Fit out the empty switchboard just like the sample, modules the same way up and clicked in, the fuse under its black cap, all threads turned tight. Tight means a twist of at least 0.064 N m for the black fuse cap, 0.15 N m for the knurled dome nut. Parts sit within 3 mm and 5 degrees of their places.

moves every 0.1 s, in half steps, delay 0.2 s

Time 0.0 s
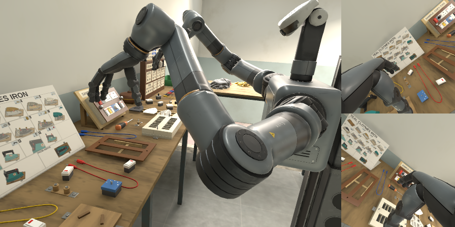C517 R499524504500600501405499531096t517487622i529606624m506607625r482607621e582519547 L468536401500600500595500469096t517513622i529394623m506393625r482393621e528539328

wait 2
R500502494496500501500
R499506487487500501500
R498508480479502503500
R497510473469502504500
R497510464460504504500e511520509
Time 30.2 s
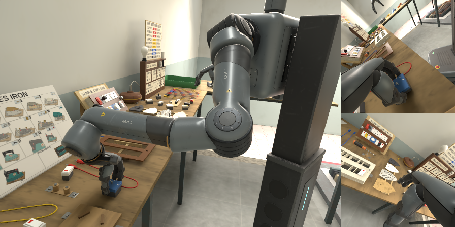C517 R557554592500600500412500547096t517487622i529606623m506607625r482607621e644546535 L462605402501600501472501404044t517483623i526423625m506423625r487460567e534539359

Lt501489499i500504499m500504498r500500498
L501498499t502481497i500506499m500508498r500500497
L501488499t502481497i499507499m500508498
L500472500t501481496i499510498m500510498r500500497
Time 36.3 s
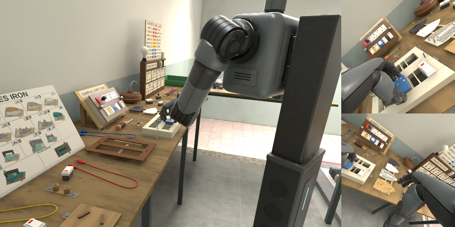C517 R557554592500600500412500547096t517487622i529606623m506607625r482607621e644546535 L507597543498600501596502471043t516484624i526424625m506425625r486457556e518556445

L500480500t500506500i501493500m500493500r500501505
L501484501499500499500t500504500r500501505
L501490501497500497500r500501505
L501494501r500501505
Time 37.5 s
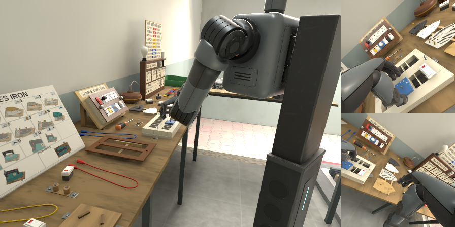C517 R557554592500600500412500547096t517487622i529606623m506607625r482607621e644546535 L507594543499600500596501471047t516485624i526421625m506422625r487460567e518556447

Lt500492500i499505500m500506500
Lt500497500i500504500m500504500
Lm500501500
Lt501497499i500504499m500503499r500500499
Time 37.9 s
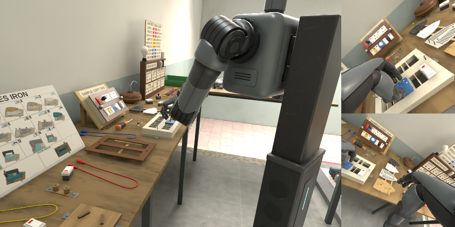C517 R557554592500600500412500547096t517487622i529606623m506607625r482607621e644546535 L507594543499600500596501471024t517474624i525433625m506433625r487460567e518556447

Lt500498500i500501500m500501500r500501500
L500502500t501496499i500502499m500503499r500500499
Lt501492498i500504499m500504498r500500498
Lt500500501i500499500m500499500r500499500
L501502499t499502501r500500501
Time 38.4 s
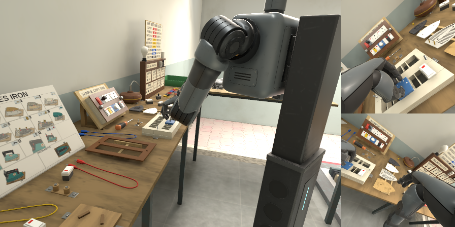C517 R557554592500600500412500547096t517487622i529606623m506607625r482607621e644546535 L507594543499600500596501471019t517471623i525436624m506436625r487460566e518556447

Lt499504501m500497501
L500502500
L500502500
L500502500
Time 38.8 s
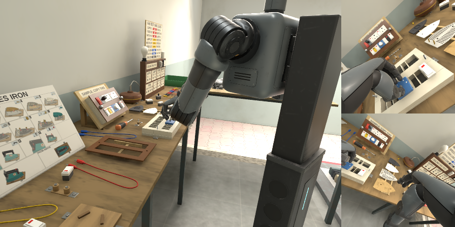C517 R557554592500600500412500547096t517487622i529606623m506607625r482607621e644546535 L507595543499600500596501471019t517471624i525435624m506435624r487460567e518556446

L500502500
L500502500
hold
hold
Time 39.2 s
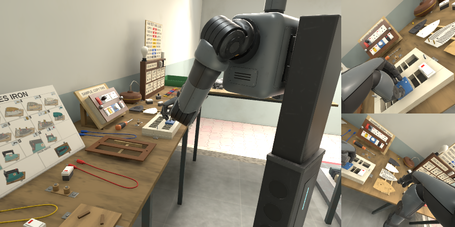C517 R557554592500600500412500547096t517487622i529606623m506607625r482607621e644546535 L507595543499600500596501471020t517471623i525435624m506435624r487460567e518556446

L499502499
L499506499
L500512500
L500518500
L500524500
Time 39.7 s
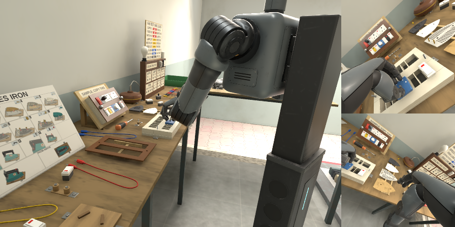C517 R557554592500600500412500547096t517487622i529606623m506607625r482607621e644546535 L507596543499600500596501471020t517471623i525435624m506435624r487460567e518556446

L499526499
L499528499
L496528498t502502501
hold
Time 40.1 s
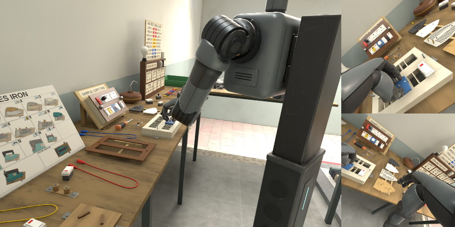C517 R558554591500600501412500547096t517487622i529606623m506607625r482607621e644546535 L507597543499600501596501471019t515470623i525435624m506435624r487460567e518556446

Lt503503501
Lt503503502
hold
L497516497t502509502i501493501m500494501
L497502497t502519501i502483501m500482501
L497470500t500527500i502480501m500476500e490494504
L496438498t500523500i502480500m500483500
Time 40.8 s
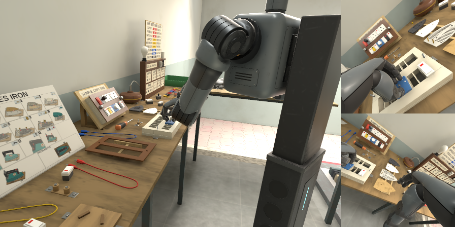C517 R558554591500600500412500547096t517487622i529606623m506607625r482607621e644546535 L507596543500600501596500471019t517470623i525434625m506434624r487460567e518556446

L482426484i501488499m500488499
L462436467m500495500
L436458448
L415480431e458506433
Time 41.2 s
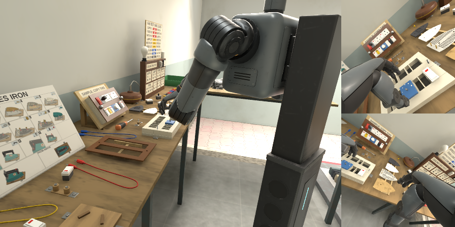C517 R558554592500600500412500547096t517487622i529606623m506607625r482607621e644546535 L505586542499600500596501471068t517496624i527411625m506412625r487460567e516555446

L406494418e457506417
R499500499 L406498413e464504414
L413500411500502500500e471500412
L416500412e477494410
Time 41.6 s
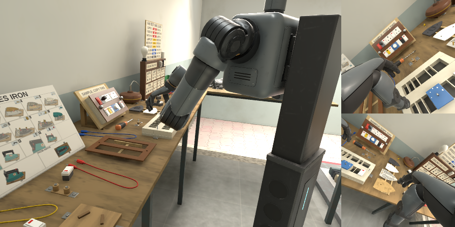C517 R557554592500600500412500547096t517487622i529606623m506607625r482607621e644546535 L488580528499600500596501471072t517498624i528409625m506409625r487460567e508556433

L419500409e483488410
L422500406e488486410
L426502405e494482411
L432500402499500499500
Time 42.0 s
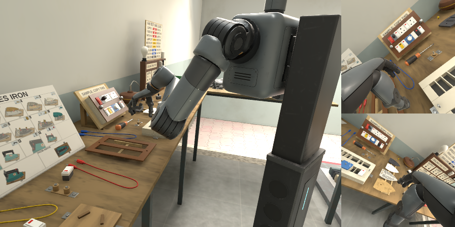C517 R557554592500600500412500547096t517487622i529606623m506607625r482607621e644546535 L469580507500600501595501470072t517498624i528409625m506409625r487460567e502555412

L435500400
L439500398
L443500397499502501500
L446500394e519464417
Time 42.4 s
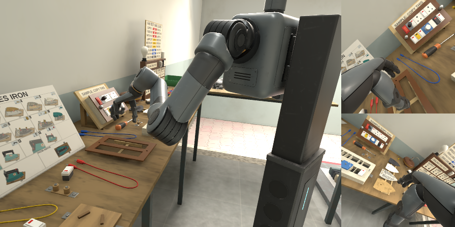C517 R557554592500600500412500547096t517487622i529606623m506607625r482607621e644546535 L454580486501600500595500470072t517498624i528409625m506409625r487460567e502551393

L449500392e525460420
L454500390500500500500e531462428
L458500389e537462434
L462500388e539462439
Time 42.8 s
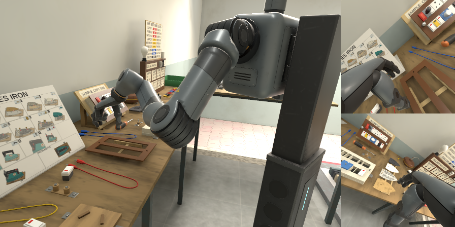C517 R557554592500600500412500547096t517487622i529606623m506607625r482607621e644546535 L442580462500600500595500469072t517498624i528409625m506409625r487460567e507543375

L465500385
L470502384500500500500
L474500380
L478500379
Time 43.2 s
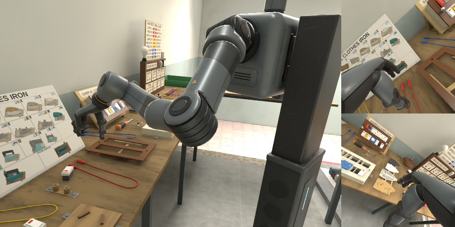C517 R557554592500600500412500547096t517487622i529606623m506607625r482607621e644546535 L433580437500600500595500469072t517498624i528409625m506409625r487460567e516535361

L483500378
L485500378499502501500
L490500374
L493500371500500500500
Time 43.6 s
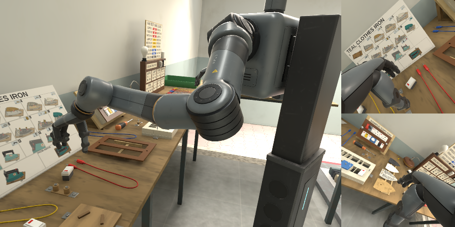C517 R557554592500600500412500547096t517487622i529606623m506607625r482607621e644546535 L428580411500600501595500469072t517498624i528409625m506409625r487460567e526526352

L497504370e535484487
L500508373e535518503
L505524387e524520505
L507538410e510508502
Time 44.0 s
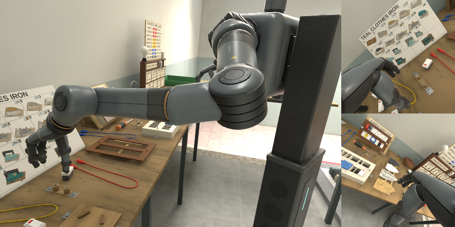C517 R557554592500600500412500547096t517487622i529606623m506607625r482607621e644546535 L426581382500600501595500468072t517498624i528409625m506409625r487460567e534519347

L502548443e498508504
L501550475e494514508
L500538492499502499500e494514508
L501524499
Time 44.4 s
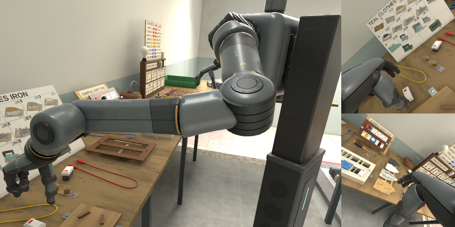C517 R557554592500600500412500547096t517487622i529606623m506607625r482607621e644546535 L427588362500600501595500468072t517498624i528409625m506409625r487460567e537522348

L501512501
hold
hold
L499504496t500499500i500503500m500502500
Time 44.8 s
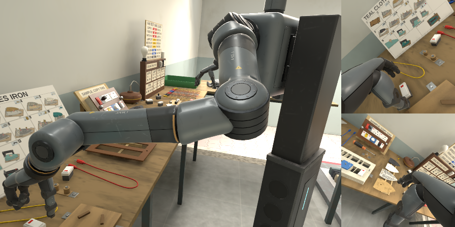C517 R557554592500600500412500547096t517487622i529606623m506607625r482607621e644546535 L427594361501600501594500467072t517498624i528409625m506409625r487460567e536525349

L498510491t500497500i499505500m500505500
L495520491i499505500
L496530493t500497500i499505500m500505500
L497536497t500497500i500505500m500505500
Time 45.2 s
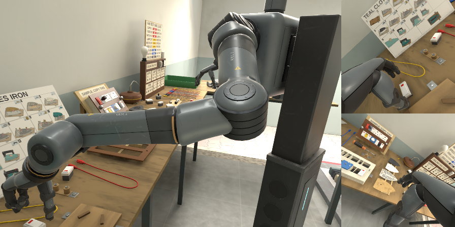C517 R557554592500600500412500547096t517487622i529606623m506607625r482607621e644546535 L427596360501600500594500467068t517496624i527412625m506412625r487460567e535525349

L499540499t500497500i499505500m500505500
L500532500t500497500i500505500m500505500
L500520500t500497500i500505500m500506500
Lt499497500i500505500m500506500
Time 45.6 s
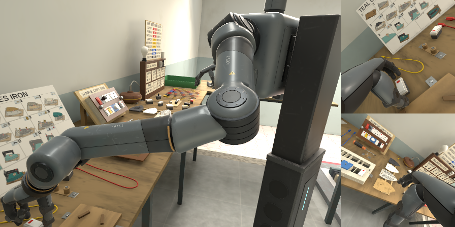C517 R557554592500600500412500547096t517487622i529606623m506607625r482607621e644546535 L426604359501600501594499467059t517493624i527418625m506417625r487460567e533528351

Lt499496500i500505500m500506500
L501500499i500505500m500506500
Lt500496500i500505500m500506500
L500500500t500496500i500505500m500506500
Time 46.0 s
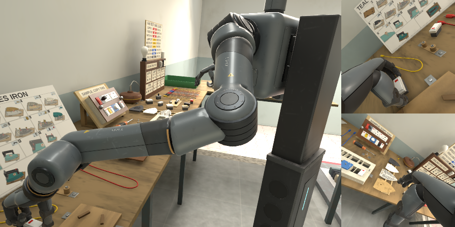C517 R557554592500600500412500547096t517487622i529606623m506607625r482607621e644546535 L426606359501600500594500467049t517489624i526424625m506424625r487460567e533529352

Lt500495500i500505500m500506500
Lt500499500i500501500m500501500
L500498500t501492499i500502499m500503498r500500499
L500490500t501484498i500505499m500506497r500500497
L500476500t502479496i499508498m500509496
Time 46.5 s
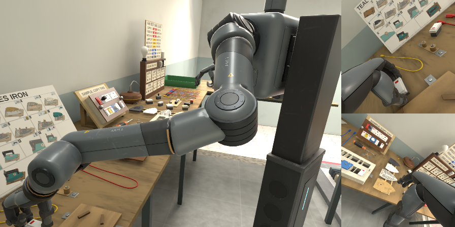C517 R557554592500600500412500547096t517487622i529606623m506607625r482607621e644546535 L426606359501600500594500467042t516488624i526429625m506430626r487460567e533529352

L501452501t501481497i499509498r500500497
L500430503t501480497i499511498m500511497r500500497
L498418521r500500497
L495418545r500500497
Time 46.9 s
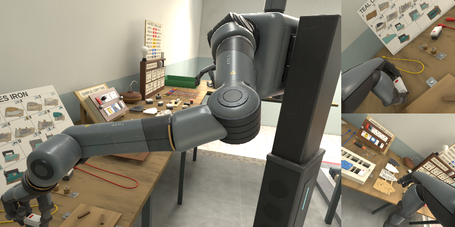C517 R557554592500600500412500547096t517487622i529606623m506607625r482607621e644546535 L426600359500600500594500467040t517485624i526428624m506429624r487460564e534527351

L492436578500498500500
L490458607r500500497
L492480621
L496494626500498500500
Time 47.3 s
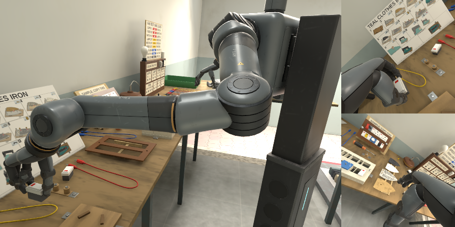C517 R557554592500600500412500547096t517487622i529606623m506607625r482607621e644546535 L425583369500600500595500468040t516486624i526429625m506430625r487460560e535522348

L500500627r500499499
L506500625
L512500622
L515500622r500499499
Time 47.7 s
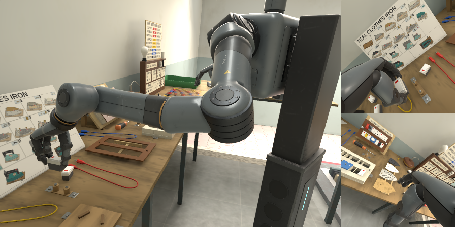C517 R557554592500600500412500547096t517487622i529606623m506607625r482607621e644546535 L424581397500600500595500469040t516486624i526429625m506430625r487460558e529529353

L520500620501498499500
L525500619
L530498616e463530542
L535498615501500501500e464528544
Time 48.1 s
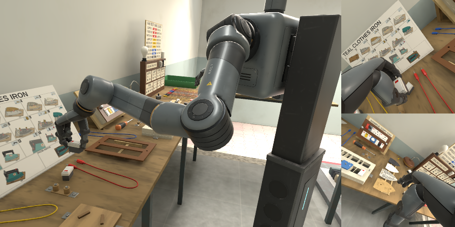C517 R557554592500600500412500547096t517487622i529606623m506607625r482607621e644546535 L428581424501600500595499470040t516486624i526429625m506430625r487458557e522537360

L538500612
L543500609500498500500
L548500608
L552498607
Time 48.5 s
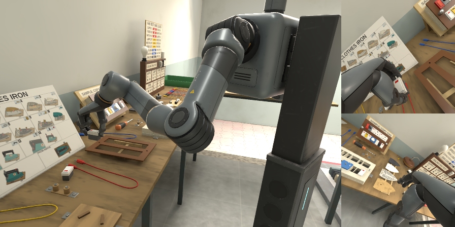C517 R557554592500600500412500547096t517487622i529606623m506607625r482607621e644546535 L435581449500600500595500470040t516486624i526429625m506430625r487458557e514544371

L558500604
L562500603501498499500
L566500602e485524576
L571500601
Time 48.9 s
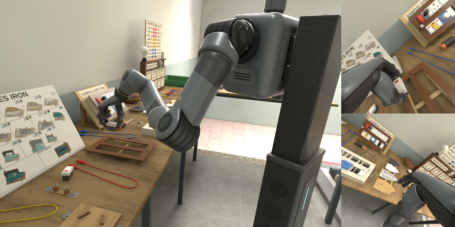C517 R557554592500600500412500547096t517487622i529606623m506607625r482607621e644546535 L447580473500600500596500471040t516486624i526429625m506430625r487458557e509551386

L575500597500500500500
L579498595
L585498596
L591500593500498500500e513510588
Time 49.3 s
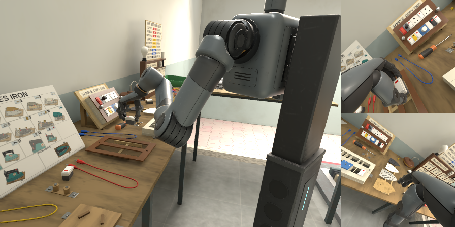C517 R557554592500600500412500547096t517487622i529606623m506607625r482607621e644546535 L462580495500600500596500472040t516486624i526429625m506430625r487458557e507557403

L594500590e518506587
L597502588e527502586
L597510582501500499500e533500581
L592522573e537498569
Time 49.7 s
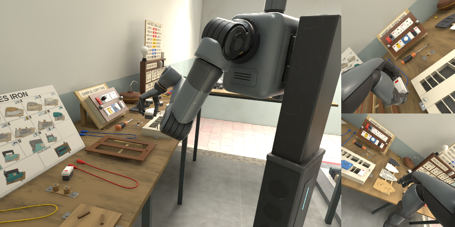C517 R557554592500600500412500547096t517487622i529606623m506607625r482607621e644546535 L482580516500600500596500474040t516486624i526429625m506430625r487458557e510559423

L571534554e532498547
L545542534e523498525
L521538514501500499500e512502508
L504524502e504502499
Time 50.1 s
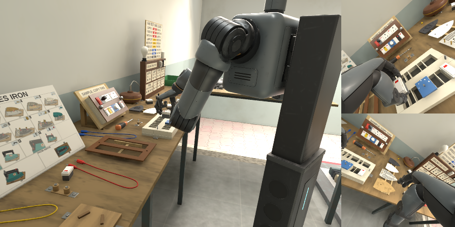C517 R558554592500600500412500547096t517487622i529606623m506607625r482607621e644546535 L501585532500600500597500474040t516486624i526429625m506430625r487458557e517559438

L500512500e501502499
L500504500500500500500
L501500499t503480497r500499500
hold
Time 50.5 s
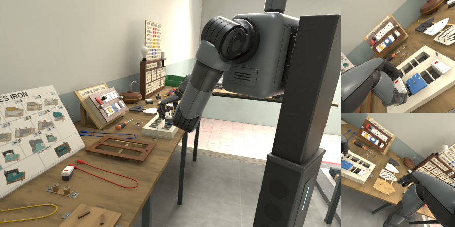C517 R557554592500600500412500547096t517487622i529606623m506607625r482607621e644546535 L504590534500600501597500474040t516486624i526429625m506430625r487458557e519559439

hold
L499500499
L499500499
L499500499
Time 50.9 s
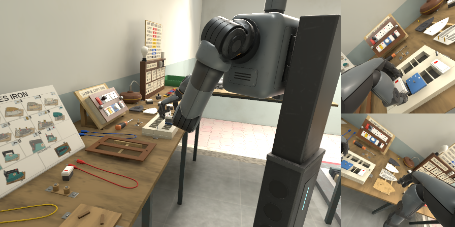C517 R557554592500600500412500547096t517487622i529606623m506607625r482607621e644546535 L504591534500600500597500474040t517486624i526429625m506430625r486457557e519559439

L499500499
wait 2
L499502499
L499506499500502500500
L499512499503506500500e488498490
L497518500503508500500e479498486
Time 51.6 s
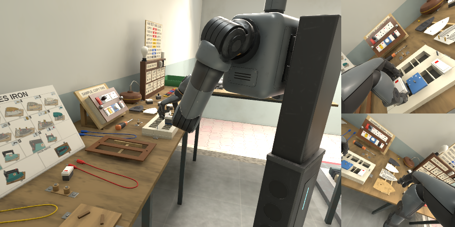C517 R557554592500600500412500547096t517487622i529606623m506607625r482607621e644546535 L504591534500600500597500474040t517486624i526429625m506430625r486457557e519559438

L497514500501508499500t501480497e478496491
L497510500501506499500e480496494
Le490496495
hold
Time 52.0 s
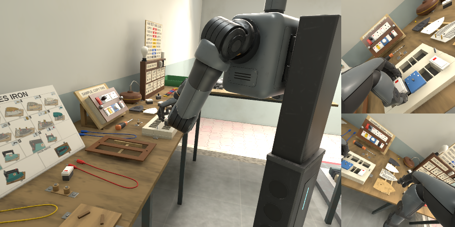C517 R557554592500600500412500547096t517487622i529606623m506607625r482607621e644546535 L503594534501600502595500468040t517486624i526429625m506430625r486457557e515559436

Le493498501
L501502499e486496502
L500506500e484494501
L500510500e487494501
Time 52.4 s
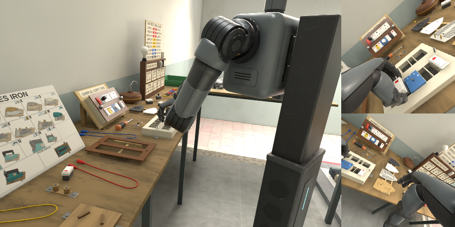C517 R558554592500600500412500547096t517487622i529606623m506607625r482607621e644546535 L503595534501600502595500468040t517486624i526429625m506430625r486457557e514558435

L500510500e492496500
L500506500
hold
hold
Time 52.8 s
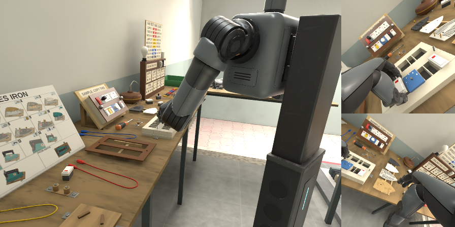C517 R557554592500600500412500547096t517487622i529606623m506607625r482607621e644546535 L503597534501600502595500468040t517486624i526429625m506430625r486457557e511557435

L499504499t500485498i500507499m500507498
L499508499t500495500i500502500m500503500
L501512499t500501500i500499500m500499500
L501514499t500501500i500499500m500499500
